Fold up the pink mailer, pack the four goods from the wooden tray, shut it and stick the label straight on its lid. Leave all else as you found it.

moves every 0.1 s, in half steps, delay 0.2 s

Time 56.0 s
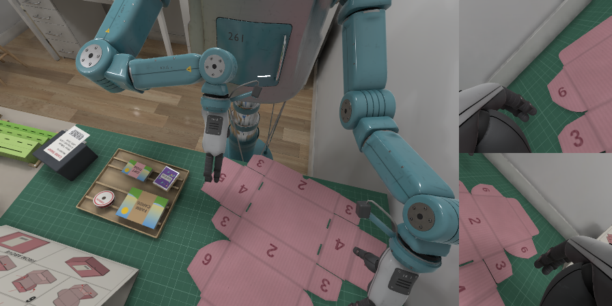C559 R493621313500600501479501402087t515495624i521597626m504598625e428584356 L568632247503599510528490595087t515505624i521403626m504402625e583596334

R494546478505520498500t500512500i500489500m500488500 L524532498500494500500t500488500i500511500m500512500
R494548478505520498500t500513500i500489500m500488500 L527534497500494500500t500488500i500511500m500512500
R497548477504520497500t500501500i500498500m500496500 L527536497500494500500t500489500i500510500m500510500
R495548476504520497500t500508499i500495499m500498499 L524534498500494500500i500504499m500502499
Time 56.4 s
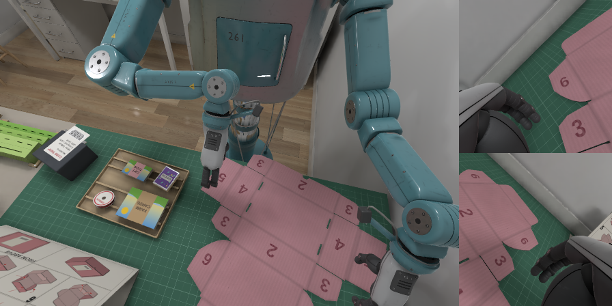C559 R492632308502600505465506407054t515512625i521581626m504581625e432589356 L574639246502599510524489596054t515488625i521420626m504419625e586597335

R495548476505520498500t499500500i500497500m500498500 L521534500t500501500i500502500m500501500
R495546481504518500500t500504500i500495500m500495500 L513532501500498500500t500499500i500501500m500502500
R497544485503514499500t500503500e516510500 L508530502500498500500t500490498i500508499m500505499
R498542492501510498500t501510499i500494499 L505530503t500498500i500501500m500501500
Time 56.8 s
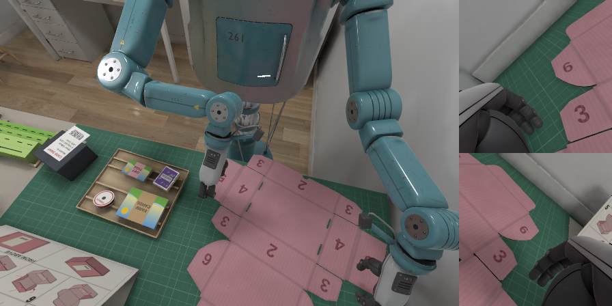C559 R491641304504600508453509412047t515516624i521577625m504578625e436593357 L578646246502599511522489597045t515483625i521424625m504423625e587597335

R500538496t502522495i500486497m500494498 L503530504t500494499i500504499m500502500
R502536501500502500500t500501500i500499500m500499500 L501526503t500504501i500497501m500500501
R501532503t499492501i500506501 L501522503
R501528503 L502516501
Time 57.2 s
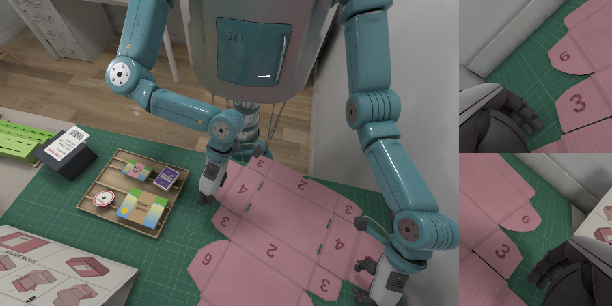C559 R491651303505599509447510416023t516531622i521566624m504572624e439595357 L579653247502599511521489597035t515477624i521429625m504426625e587598336

R502520501 L502512501t500501500i500499500
R502514501 L500510500
R502512501 L500510500
R500512500 L500508500
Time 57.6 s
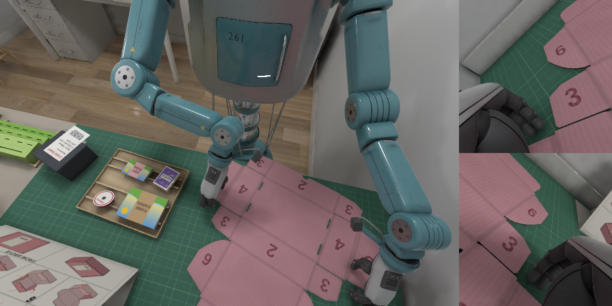C559 R491655303505599509447510416040t515519624i521574625m504574625e440597359 L579656247502599510521489597040t515481625i521426626m504426625e587598336

R500510500 L500512500
R499510502 Li500499500
Li500498500
Li500497500m500499500
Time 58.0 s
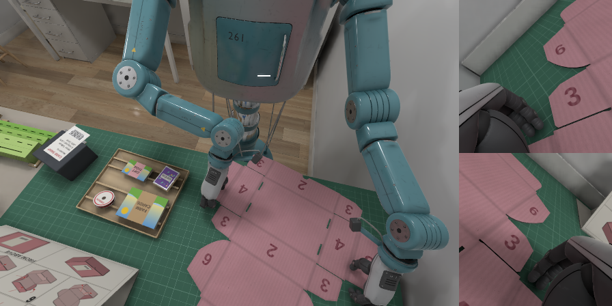C559 R491656303505600508447509415040t515519624i521574625m504574625e440598359 L579656246502600509521490597038t515480624i521428625m504427625e586597335

Ri500501501 Lm500498500
Li500496501
hold
L502510505i500496501
R503508504i500502500 L505506512i500495501
R505506507 L512504523503498499500
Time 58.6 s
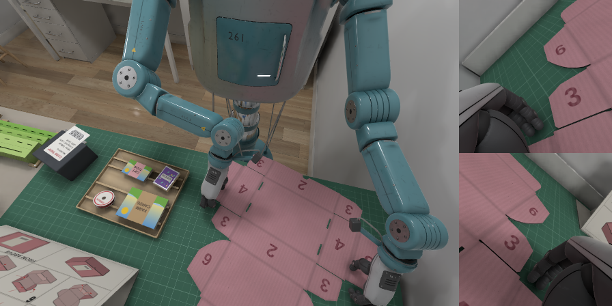C559 R491656303505600507447509415040t515519624i521573625m504574625e440598359 L579656247502600509521491597040t515480624i521426625m504425625e586598336

R506504510503498499500 L522504535503492499500
R506502510503496499500i501501501 L527506545503486499500
R504502505503490499500 L531506552503482499500i500502500m500501500
R503504499503486499500i501498500 L532504554503482499500
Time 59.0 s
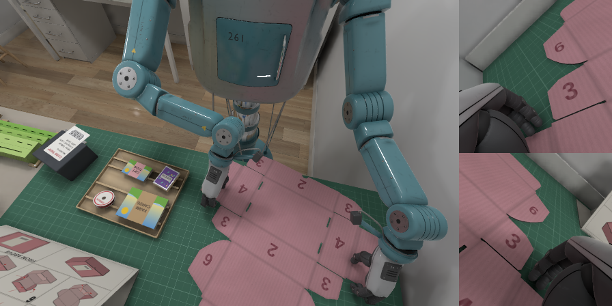C559 R492656304505600508449509414042t515519624i521577626m504574625e440598359 L583656254501600509514491599042t515480624i521422626m504425625e590606343

R502504497503480499500 L530504553503482499500i500503500
R503504495502478501500i500498500 L528504552503484499500i500503500
R505504496502476501500e487488495 L527504554503484499500i500503500
R505502498501476498500 L527504554503484499500
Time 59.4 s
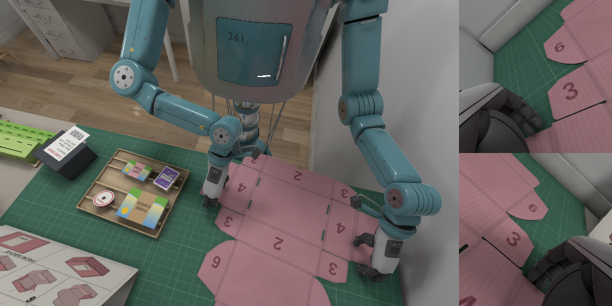C559 R492656303504600509460510409040t515519624i521574625m504574625e438597359 L589656263500600510503490599041t515480624i521424626m504425625e594614354

R504502500501480498500 L525504553503484499500i500502499
R504504500502484501500 L522504547503486499500
L515504531
Ri500501500 Li500499500
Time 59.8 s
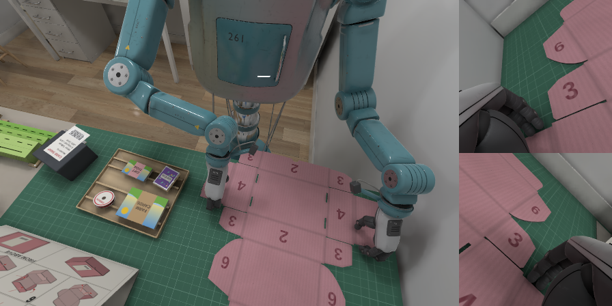C559 R493656303502600510474510404040t515519624i521573626m504574625e435595359 L594656275499599510492490599039t515480624i521427625m504426625e596620364

R502504501501498498500
L500502500500498500500
Lm499500501
Ri501502500 Li500498501
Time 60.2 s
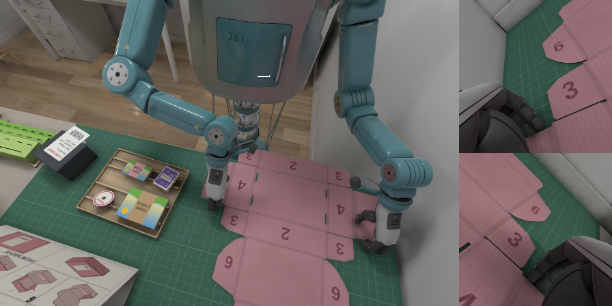C559 R493656303503600509475510404040t515519624i521574625m504574625e435595359 L594656275499599510491490599039t515480624i521427625m504426625e597620365

R500500500 L501500498
R498486495503504495500 L499490497500502500500
R496472486502510488500t500497500i500505500m500504500 L497478498497506501500t500503500i500497500m500498500
R493470484501518478500t500491500i500509500m500509500 L491472511491514504500t500508500i500492500m501492500
R491476488502524467500t500491500m500509500 L486476529485524506500t500513500i500488500m501487500
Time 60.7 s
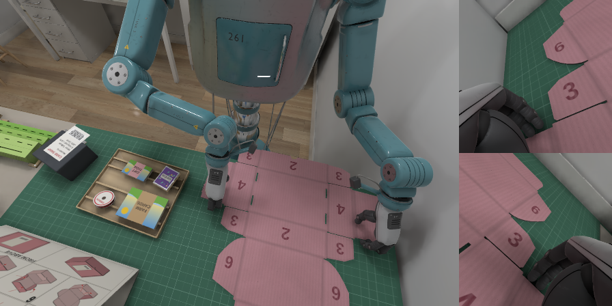C559 R493654302505599510473511404041t515519624i522575625m504574625e434595359 L594655275499600510492490599040t515480624i521425626m503425626e597620365

R492482489504528463500m500506500 L486480538483528506500t500517500i500485500m500484500
R491482488504528463500 L486482538483530506500t500518500i500484500m500483500
R491484488503528463500e474506522 L486482538482530508500t500517499i500486499m500483499
R491484488503528463500e474506522 L486482538482530508500t500513498i500490499m500487499
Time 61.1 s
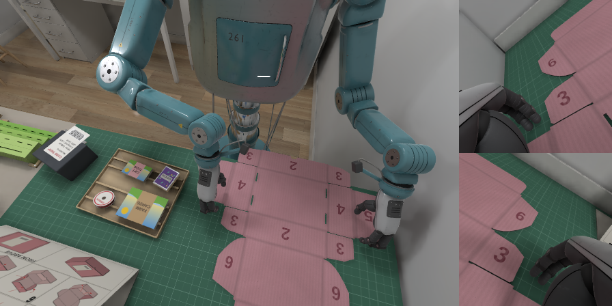C559 R493648299533594509459523412059t515510624i522584625m504584625e429596363 L591649282495600498512503599078t515499625i521407626m504407626e602622375

R492484489504528461500 L486482538482530508500i500492498
R492484489505528462500 L486482538483530506500
R492484489504528463500 L486482538483528506500
R492486489503530463500 L487484539482528508500
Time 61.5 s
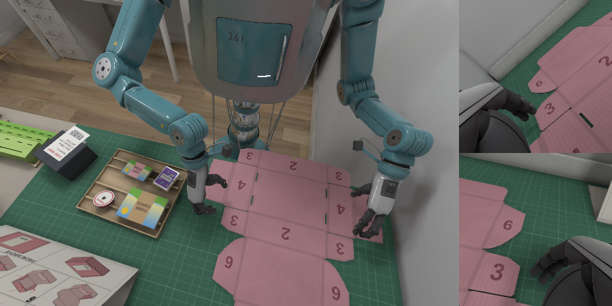C559 R492644296560580502450539423059t515510624i522584625m504584625e424598368 L587645289488598486533517593096t515512623i521397625m504394625e607623386

R493486492503530463500 L488482537482530508500i500497499
R496486491503528463500 L486484538482530508500
R494486490504528463500 L487488541482530508500
R495488488504528463500 L486492545483528506500
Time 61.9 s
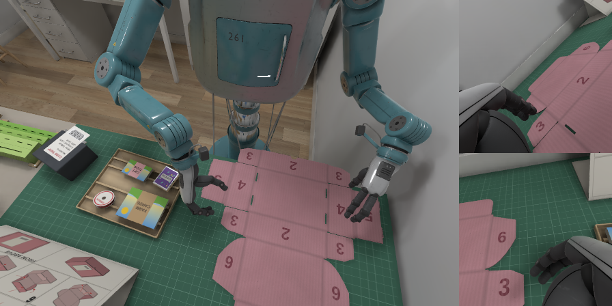C559 R491641294576564490447553433059t515510624i522584625m504584625e422602374 L585641296480595477549530582096t515512623i521397625m504394625e613621395

R499498477502526467500e504514514 L490504551485524506500e502494549
R503510463501520473500 L491518557488520505500
R504520456502512485500 L492530555494512503500
R505522459 L495536550497504501500
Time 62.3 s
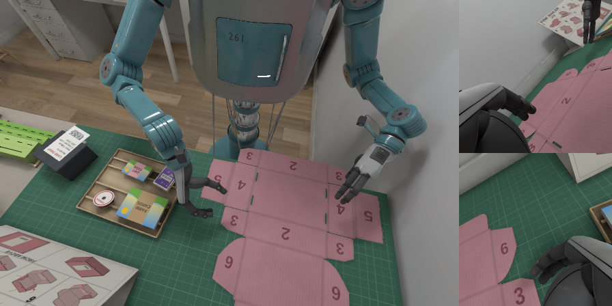C559 R491639288587541474451569446059t515510624i522584625m504584625e423605376 L581641308470590470562543565096t515512623i521396625m504394625e614620406

R504514472 L498534540
R502506492500500500500 L500528530
L500528516
L500532504
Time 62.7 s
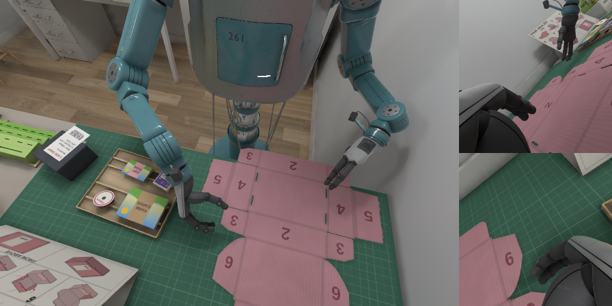C559 R492642282588539473452570447059t515510624i522584625m504584625e427606373 L581648317469590469563544564096t515512623i521396625m504394625e611619416

L500536500
L500534500
L500524500
R502500497
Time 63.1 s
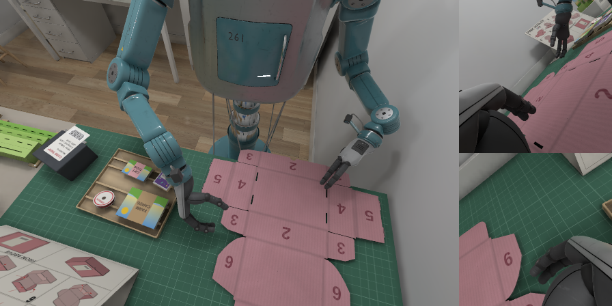C559 R492642282588539472452570447059t515510624i522584625m504584625e427606373 L581655317469590469564544564096t515512623i521396625m504394625e610619416

R516502484
R533502470 Lt501500500
R542502462
R544504458 Lt501499500
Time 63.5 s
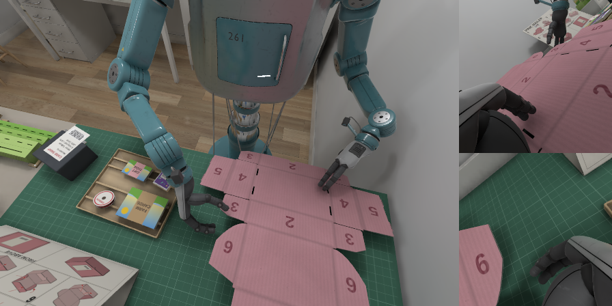C559 R494642280588539473452570447059t515510624i522584625m504584625e431605370 L581656317470590469563543564096t514513623i521396625m504394625e610620416

R542502462 Lt501499500
R537502466
R531500469
R526500473 Lt501498500
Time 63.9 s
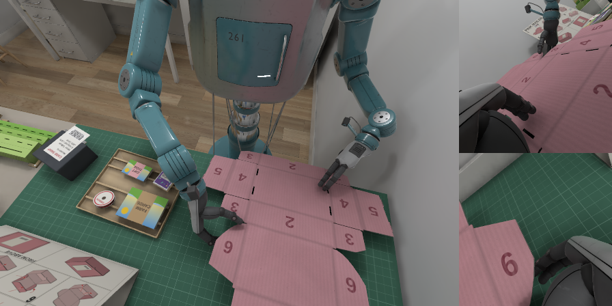C559 R503643272588539473452570447059t515510624i522584625m504584625e441603363 L581656317470590469563543564096t515513622i521396625m504394625e610620416

R516500484
Lt502497500
Lt502496501
Lt501496501
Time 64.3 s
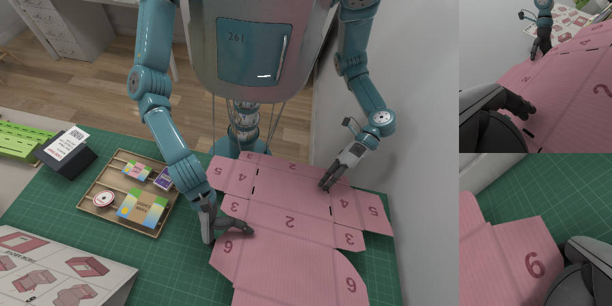C559 R508643267588539473452570447059t515510624i522584625m504584625e446601360 L581656317470590469564543564096t516512622i521396625m504394625e610620416

Lt501496501
hold
Lt500497501
hold
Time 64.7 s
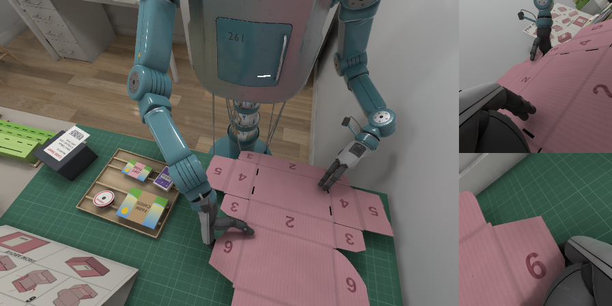C559 R508643267588539472452570447059t515510624i522584625m504584625e446601360 L581656317470590469564543564096t517510622i521396625m504394625e610620416

hold
L496506495508500493500
L493510492516502484500t499497500
L491510491521502479500
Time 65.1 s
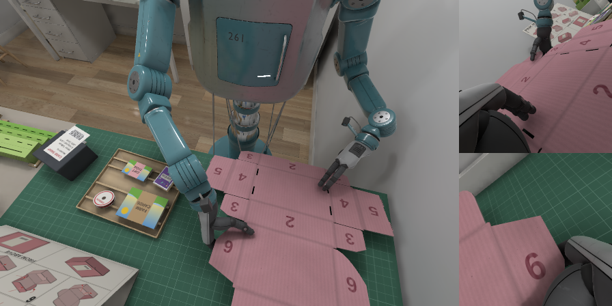C559 R508643267588539472452570447059t515510624i522584625m504584625e446601360 L581656317471592472564540565096t516510623i521396625m504394625e610620415

L492508493522500478500
Ri499500500 L492510493523500479500e503506463
L494512494523500479500t498498501m501500501
L496512495524500477500
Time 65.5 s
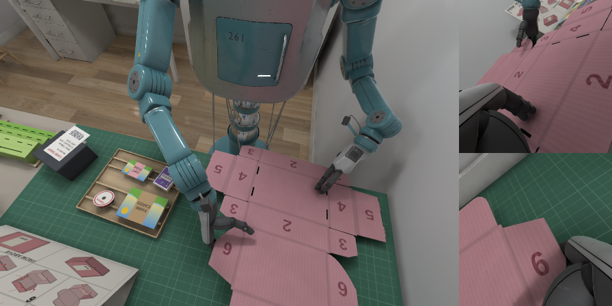C559 R507643268588539472452570447060t515510624i521584625m504584625e446601360 L580657316488599488569517570096t517510622i521396625m503394624e613620408

L497512498525502475500t497497500m501499501
L500514500525502475500t497497500
R501496498496498503500 L502518501526500478500t498499500i500498499
R504476505488492509500i501500500 L501518503520500484500t500504500m501500502
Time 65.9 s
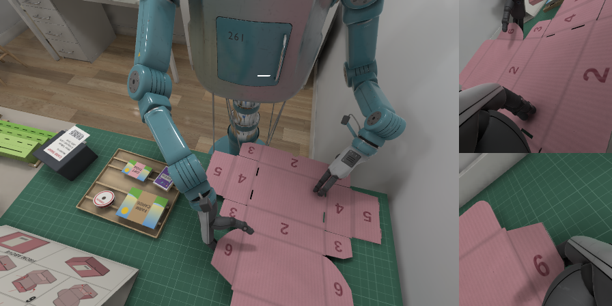C559 R507643268588539472452570447060t515509624i521585625m504584625e446601360 L580656316502600500570499571096t515507623i521395625m504393624e614620399

R507454513479482521500 L502522505i500499500
R510440524473476528500e458488502 Lt501503500i500498499m500500503
R512436532469472531500 Li500497499
R514440537470470534500i500498500 Li500499499
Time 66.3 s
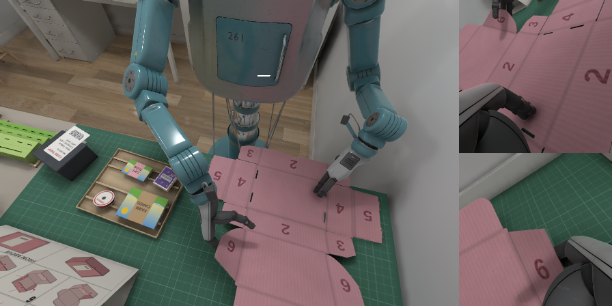C559 R508635271585546476451556433061t515509624i521586625m504584625e441601361 L580655315506600504570493571096t515511623i521395625m505393624e615620396

R514444540472468535500i500497500 Lm500500503
R517450544475466536500
R518458549477466537500 Li500499500
R520464555478464536500 Lm500500502
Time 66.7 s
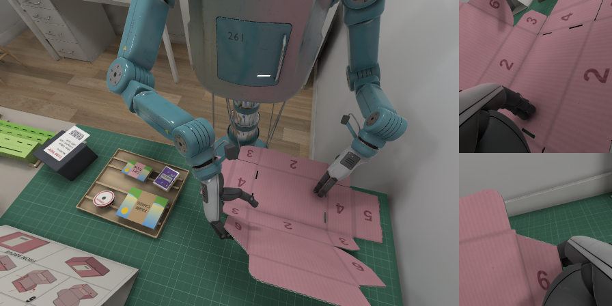C559 R510624280576563483458528414060t515509624i521585625m504584625e433597361 L580655315506600503570494571096t515512623i521395624m504394625e615620396

R520470559480464537500i501497500e475470491
R520476559481464538500
R519482564482464536500
R522492572481464535500
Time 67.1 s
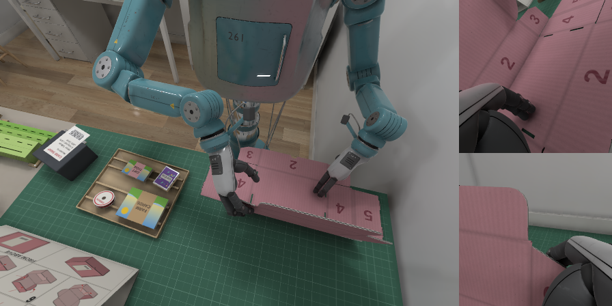C559 R514617293560579489477504403060t515509624i521585625m504584625e428592360 L580655316506600503570494571096t515512623i521394624m504393626e615620396

R525504578480464532500
R525518583482464531500i500498500e495492497
R526528585487464532500i500498501e500492496
R525540583492466530500e507500495
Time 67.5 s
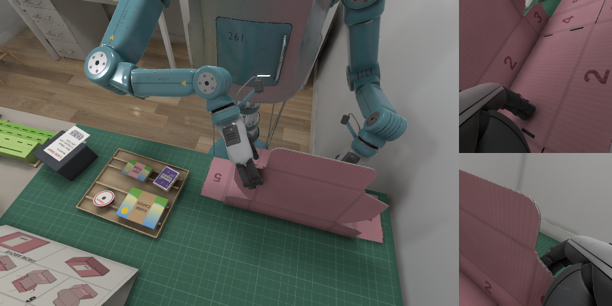C559 R518618310542590490505486401060t515509624i521584625m504584625e426589359 L580655316506600503570494571096t515512623i521394624m504393626e615620396

R523548577498468529500
R518550563500474525500 Lm500501501
R514542545501482519500
R510526524503490511500
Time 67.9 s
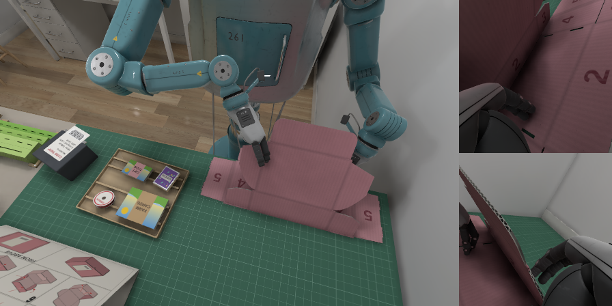C559 R521627327524597493530486406059t515509624i521583626m504584625e429591358 L580655316506600503570494571096t515512623i521394624m504393625e615620396

R505510507i500500499
hold
R502504497503500499500
R497486477502506492500i501496500
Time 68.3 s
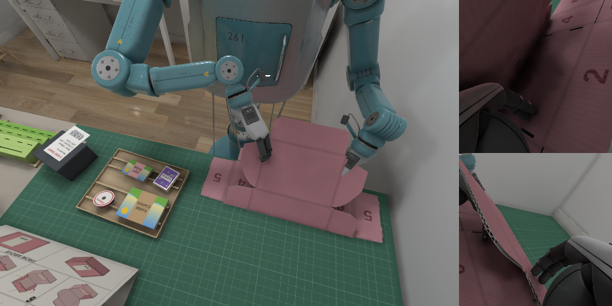C559 R522630330520598494534487407061t515509624i521586625m504584625e431591358 L580655316506600503570494571096t515512623i521394624m504393624e615620396

R489466455501516482500
R482452430503526474500e477486503 Lm501502503
R477452414505532471500e480486503
R476458404510536469500e489492503
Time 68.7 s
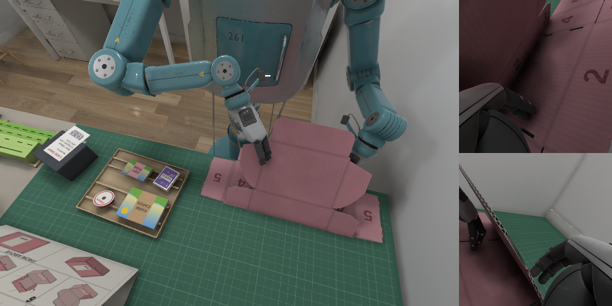C559 R520624322530595492522485404059t515509624i522583625m504584625e428590359 L580655316506600503570493571096t515512623i521394624m504393625e615620396

R475470401516538468500e497500501
R476486404519540465500i500500501e503506502
R476500411520540463500e508514502
R479512419521538462500i499501500e512520507 Lm501502502
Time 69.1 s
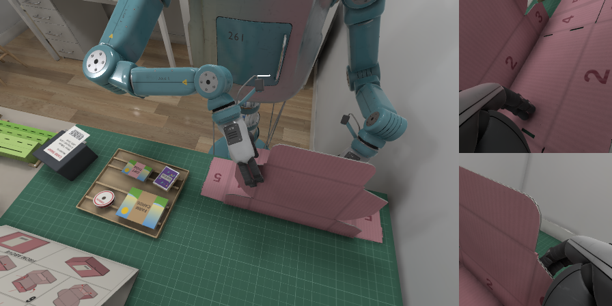C559 R515617300552585491488496401059t515509624i522583626m504584625e427589359 L580655316506600503570493571096t515512623i521394624m504393625e615620396

R480522425520538461500e516526509
R482530433519536462500
R484536438520534463500
R485538446521532466500
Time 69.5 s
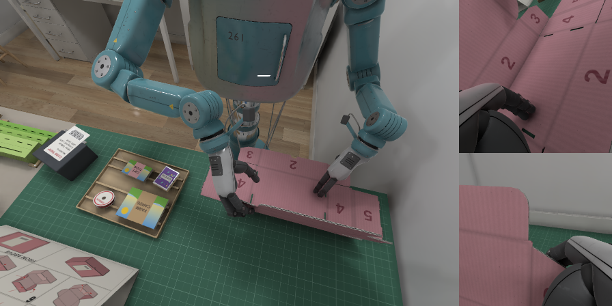C559 R512620286569571487467515407060t515509624i521584625m504584625e430594360 L580655315506600503570494571096t515512623i521394624m504393625e615620396

R489538455521530471500 Lm500502502
R495526472512518482500
hold
R499502497
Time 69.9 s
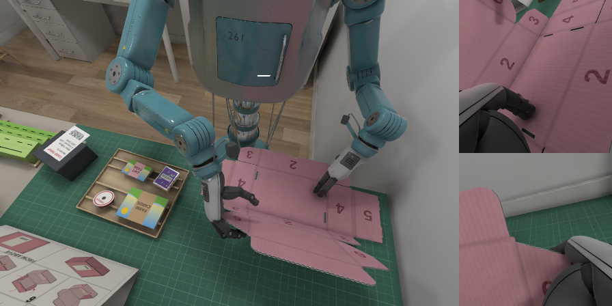C559 R510626277580557481455536418060t515509624i521584625m504584625e435598361 L580655316506600503570494571096t515512623i521394624m504393625e615620396

hold
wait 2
R502502497
R503504495 Lm500502501
hold
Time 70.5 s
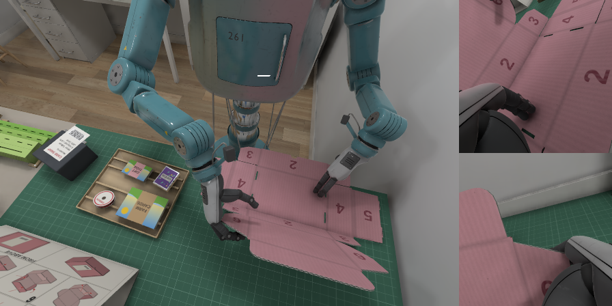C559 R510626277580557481455536418060t515509624i521584625m504584625e435598361 L580655316506600503570494571096t515512623i521394624m504393625e615620396

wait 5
Lm501503503
hold
hold
hold
hold
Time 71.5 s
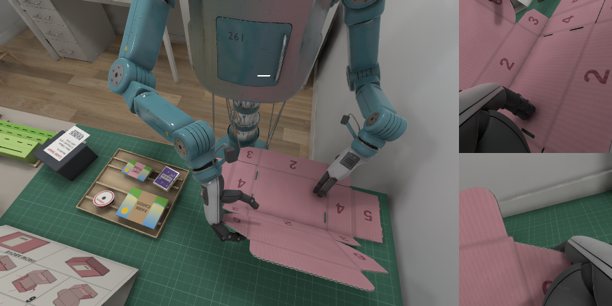C559 R510626277580557481455536418060t515509624i521584625m504584625e436598361 L580655315506600503570493571096t515512623i521394624m504393625e615620396

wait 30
R476488502
R449474510
R424462517e431480521
R413456520t500498500i500502500m500502500e424472526
R418456523497492505500
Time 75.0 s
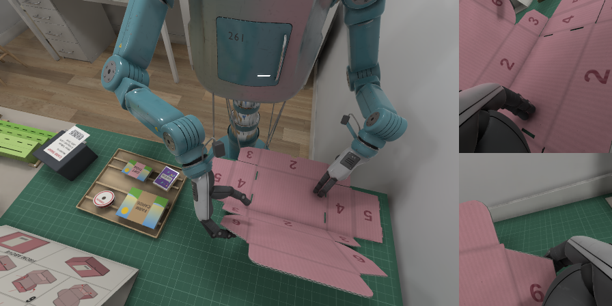C559 R498620280580557481455536418060t515509624i521584625m504584625e427596364 L580655315506600503570494571096t515512623i521394624m504394625e615620396

R434462525494482510500m500502500
R468480525489470519500 L502516508
R501496523485460526500 L502504508
R521506523483456530500 L502490508509502496500m501504502
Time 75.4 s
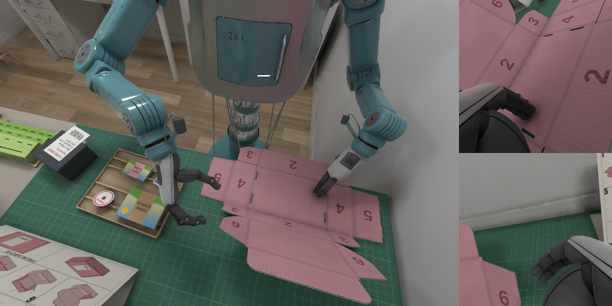C559 R487614285577563487462528412063t515508624i521586625m504586625e414590369 L580655316506600504570493571096t515512623i521394624m504393625e615620396

R525508525482456531500 L501476510503502502500t500492502i500508502m501506501
R526506528483456530500 L498472515494504510500t500486502i500513502m500509499
R527508529483454530500 L498480524487504516500t500486501i500515501m500510498
R528508527483454530500 L499488527482504520500t500495500m500508499
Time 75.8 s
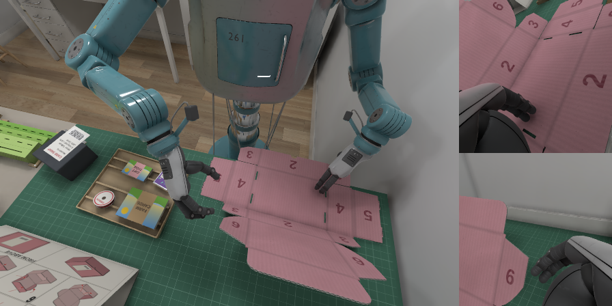C559 R491616291563578501489511401063t515508624i521586625m504586625e413587367 L580651318504600504571495570089t515505624i521402626m504399627e616619397

R528508527483456530500e505478482 L499492527481504522500t500497499i500503499
R527508529483456530500 L497496526481504522500t500498500i500501500m500505500
R527508529482456529500 L497496526481504522500t500497500i500501500m500501500
R527510529482454529500 L499496527481504522500t500499500i500501500m500503500e481494558
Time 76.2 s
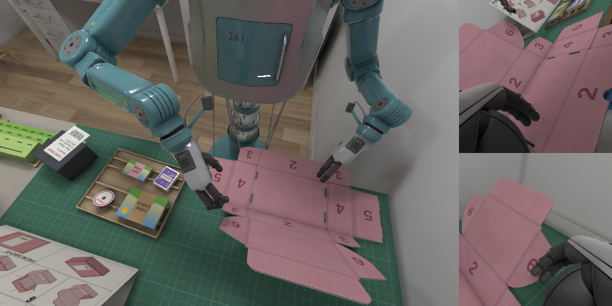C559 R496618297542590508521499402063t515508624i521586625m504586625e414582364 L579649323488599490572515567073t515497624i521411625m504407626e616618411

R528512527482456531500 L499496527481504522500i500499500
R533514527482456531500 L499498527482504520500i500499500
R542522528483456530500 L499498527482502520500
R556538522485460526500 L497500526481502522500
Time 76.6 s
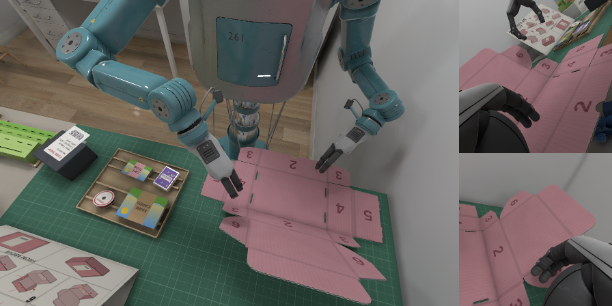C559 R502621303518598505553495415063t515508624i521586625m504586625e418579360 L578647328473594477570535562070t515496624i521411625m504410626e612616422

R570554514488468521500 L496506523481504522500
R579566503493480512500 L496520519483504518500
R580572492497492505500e579530478 L496534511488502514500
R579574487 L494546503493502508500
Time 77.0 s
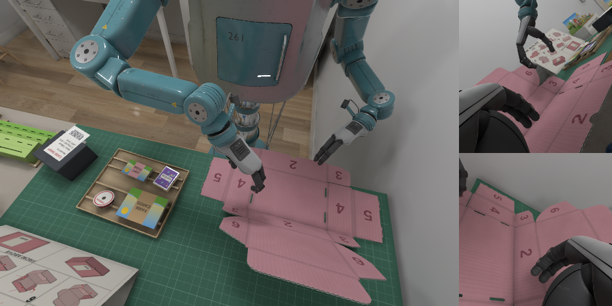C559 R515631306502600499572498430063t515508624i521586625m504586625e430582354 L577648333459584466565554554070t515496624i521411625m504410626e607615430

R575572485 L490548497
R557574488 L486540488e498510483
R533572493 L483530481e512504482
R515562497 L480516478e511504481
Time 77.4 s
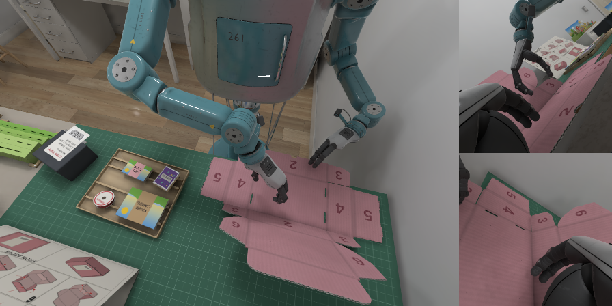C559 R530647303501600499573499431063t515508624i521586625m504586625e447590352 L574658332455582464563558552070t515496624i521411625m504410626e603618428

R504550500 L476506477e502508480
R498540499 L478500478
R498532499 L483500481
R495534502t501502501 L491502488
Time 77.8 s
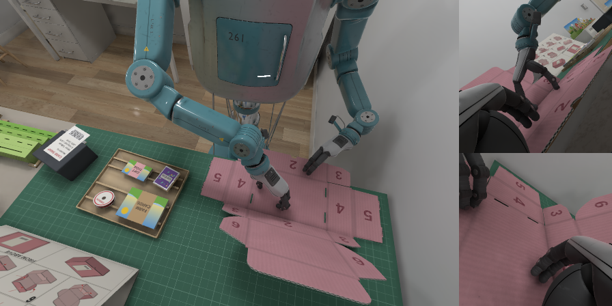C559 R533656303501600499572498431066t514505624i521586625m504586625e451594353 L569660327456582464563557552070t515496624i521411625m504410626e604619423

hold
R492534502i501501500
Rt502504501 L499500497
R492534502498500499500t502505501m500501501 L499496497
L497476496505500496500t499498501
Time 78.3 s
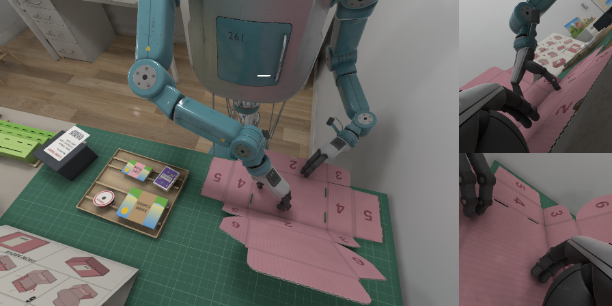C559 R533656303501600499572499431066t514505624i521585625m504586625e452593353 L569660326456582464563557552071t516497624i521411625m504410626e604620422

Rt502506501i501502500 L497452494508500490500
Rm500502501 L492436482512496486500
Rt502507501 L485432464515492481500t499496500
Rt503507501i500501500 L481438444519490478500t498494500e517514432
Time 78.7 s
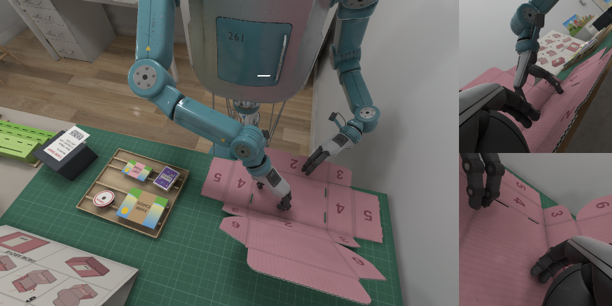C559 R533656303500600499573499431066t514505624i522587625m504585625e452593353 L568652326461586468566550556074t516499624i521411625m504410626e609618422

Rt503508501i499500500m501502501 L480454429522486478500t498493500e498526405
L480474418521484479500e484528393
Rt503508501i500499500m501503501 L481492416516486484500t499493501e476522395
Rt503509501i500499500 L483508424510490490500
